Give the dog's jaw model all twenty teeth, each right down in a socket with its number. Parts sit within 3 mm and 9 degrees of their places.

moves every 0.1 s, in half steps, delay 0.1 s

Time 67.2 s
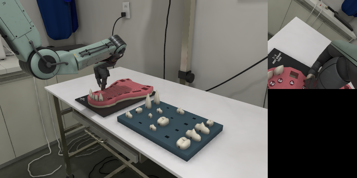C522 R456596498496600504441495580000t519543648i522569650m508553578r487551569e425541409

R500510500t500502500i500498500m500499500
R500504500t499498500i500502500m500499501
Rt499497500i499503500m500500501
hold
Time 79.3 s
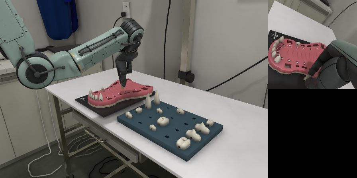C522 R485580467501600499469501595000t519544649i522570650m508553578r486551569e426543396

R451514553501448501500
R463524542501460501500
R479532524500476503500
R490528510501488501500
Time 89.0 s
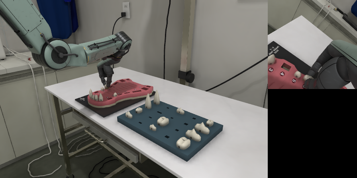C522 R461596503500600500431500572000t520541649i522568650m508553578r487550569e432536418

R500508500t500502500i500498500
R500504500t500499500i500500499
R500502500i500500499
Rt500499500i500501500
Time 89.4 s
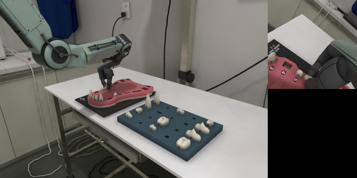C522 R461598503500600500431500572001t519541649i521569651m508553578r487550569e432536418

Rt500498500i500501500
Rt501496500i500503500
Rt500494499i499508499m500500502r500499503
Rt500496500i499507500m500498505r500499506
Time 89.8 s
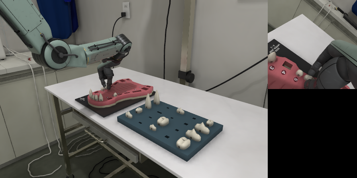C522 R461598503500600500431500572005t519538649i521571650m508553578r487550569e432536418

Rt500499500i499504500m500497506r500499507
R500490500t500501500m500498505r500499507
R500470500500502500500m500500503
R507454487500508500500i500499500m500500503
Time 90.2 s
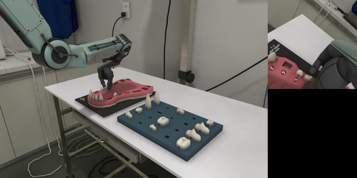C522 R461596503500600500431500572009t520535649i521577650m508550585r487549578e431536418

R522450462500518500500m500500503r500500501
R538458433500532500500m500500503r500500501
R556474406500548500500m500501502
R565490389499556501500
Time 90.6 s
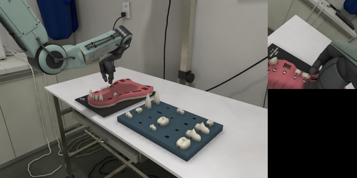C522 R466587495501600500442500581009t520536648i521577650m508550588r487549579e429539411

R566498385499558501500m500502501
R568502386500558500500
R569502385499558499500
R568502383497558500500
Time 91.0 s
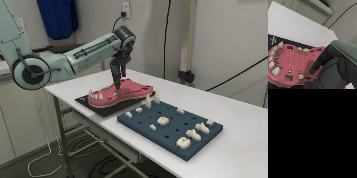C522 R480586471500600501481499598010t520536648i521576650m508552589r487548580e421545395

R568502383497560500500
R568502383499560499500
R569502385499560499500
R569502385497558500500
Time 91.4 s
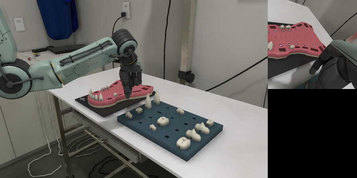C522 R495586446500600501525499597010t520536648i521576650m508553589r487548580e414547386

R569502385497558500500
R565506392497556500500
R556514403496550499500
R543524427497538497500
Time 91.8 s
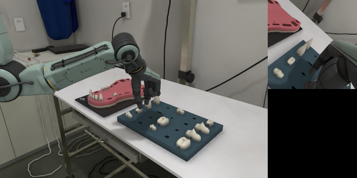C522 R510586422499600501563500577010t520536648i521576650m508553589r487548580e412547383

R523534461499522499500
R509534483
hold
hold
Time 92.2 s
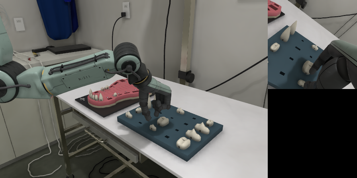C522 R516592411499600501576500565010t520536648i521576650m508553589r487548580e411547382

hold
R500512500
R503524500499502499500
R503534500
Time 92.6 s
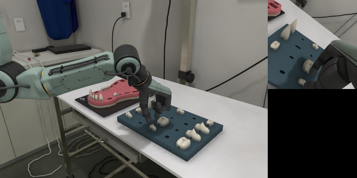C522 R516594411500600500576500565010t520536648i521576650m508553589r487548580e411547382

R500536500t500501500i500497500
R499532499t500504500i501494500
R500524500
R500514500t500504500i501494500
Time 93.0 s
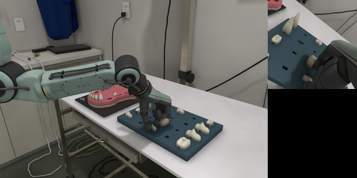C522 R516601411500600500577500564007t520537649i521574650m508553589r487548580e410547382

Rt500504500i501494500
Rt500504500i501494500
Rt500501500i500497499
Rt501505498i501494497m500500498r500500498
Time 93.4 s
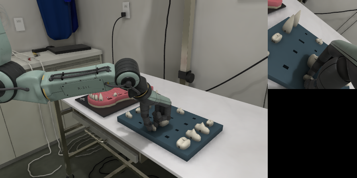C522 R516603411501600500577499564001t520540649i522569651m508553589r487548580e410547382

Ri501494497m500500496r500500496
R499498499t500508498i501492498
R500482500m500500496r500500496
R499460501m500500496r500500497
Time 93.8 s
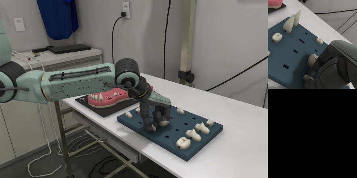C522 R516603411500600500577500564001t520541648i522568650m508553586r487549576e410547382

R499434507500496500500m500500496r500500497
R494420514501490501500t501507498m500500496r500501497
R484426538500478500500
R470442563499464501500m500500497r500501497
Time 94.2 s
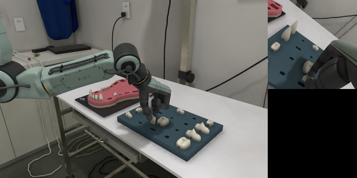C522 R515590413500600500575499566000t519541649i522567651m508553581r487549572e411547382

R458460583500452503500
R455476594501444501500
R452490597501442501500
R452496600501442501500
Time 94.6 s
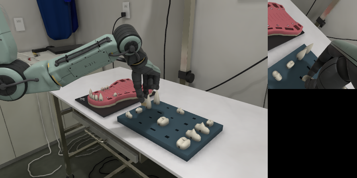C522 R507581429500600499549500587000t519541649i522567651m508553578r487550570e415547384

R452498600501442501500
R451498598501442501500
R449500600501442501500
R452500600501442501500
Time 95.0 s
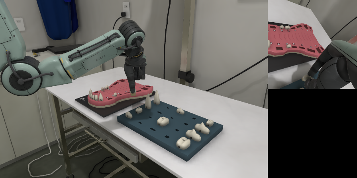C522 R496580451501600499507501600000t519541649i522567651m508553578r487550570e422545390

R452500600503442503500
R452502597503444503500
R457510587501448501500
R462520573501456501500
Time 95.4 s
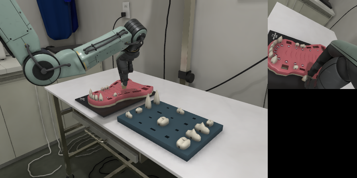C522 R486580472500600499465501594000t519541649i522567651m508553578r487550569e431541400

R478530546503474500500
R491532520503490500500
R497520506501496501500
Rt502507498m500501499r500501500
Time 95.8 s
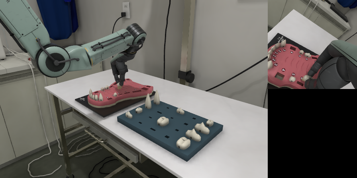C522 R481586483500600499445501584000t519541649i522567651m508553578r487550569e434539407

hold
hold
R501514501497506497500
R501528501496510496500
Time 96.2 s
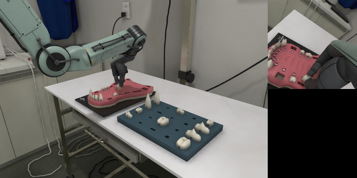C522 R480587483500600499445500583001t520541649i522567651m508554577r487551569e435538408

R499532501496506496500
R500528503496504496500
R500526500
R500522500
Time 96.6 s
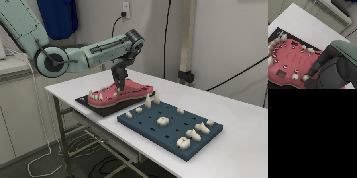C522 R481593483503600496449505586001t520541649i522567651m508554577r487551569e433539408

R500518500
R500514500t501506499i501495499
R499510499t500502500i500498500
Rt500499500i500500499
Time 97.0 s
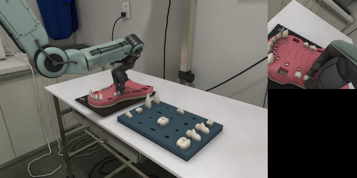C522 R481597483503600496449505586001t520541649i522568651m508554577r487551569e433539408

R500502500i500500499
Rt500499500i500501500
Rt501499500i500501500
Rt501497500i500503500
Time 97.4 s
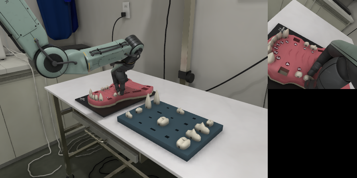C522 R481598483503600496449505586003t519539649i522569651m508554577r487551569e433539407

Rt501493500i499509500m500500502r500499503
Rt500495500i499511500m500501505r500499506
Rt499498500i498510500m500499508r500498507
R500490500t499501500i498507499m499500505r500499506
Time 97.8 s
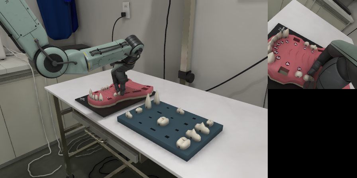C522 R481598483503600496449505586011t520534649i521574650m508554579r487550572e433539407

R500470500t500502500m499498506r500499504
R509448497500506500500t500502500i500499500m500499504r500500503
R520430492501518501500i500496501m500499504
R536430485504532501500t500497500i500499501
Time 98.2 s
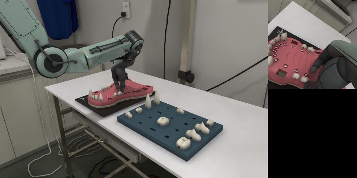C522 R481592483503600496451505587012t520535649i520581649m508552587r487548579e433539407

R551446478504544501500
R558464474503554500500
R563478475503556500500
R563488475503558500500
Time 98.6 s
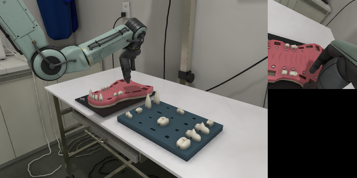C522 R491580479501600498480502598014t519533649i520579650m508552589r487549580e433540403

R563494472503558500500
R563498472503556500500
R564500474500558500500
R563500475499558499500
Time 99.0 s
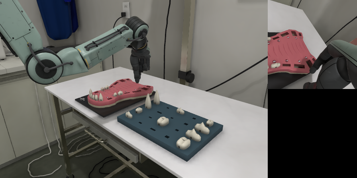C522 R505578473500600500524500597014t519533649i520580650m508552589r487549580e432541400

R563502475500558497500
R560508475500554497500
R555516477499550499500
R541526482499538499500
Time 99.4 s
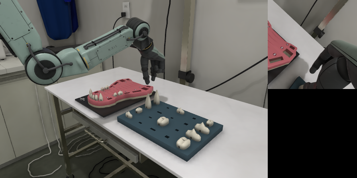C522 R519578468499600500562500578014t519532649i520580650m508552589r487549580e432541399

R524534490499522499500
R510530496499510499500
hold
R500504500
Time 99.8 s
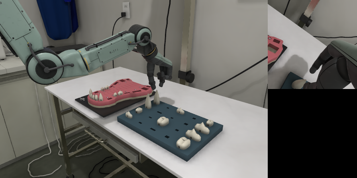C522 R525584465499600500576501564014t519532649i520580650m508552589r487549580e432541399

hold
hold
R497514500
R496530501
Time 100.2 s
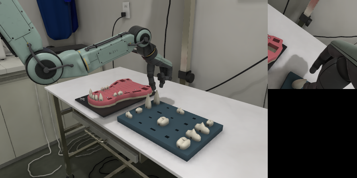C522 R525585465500600500576500564014t519532649i520580650m508552589r487549580e432541399

R496540501
R499542501
R500544500
R500542500t500503500i500497500
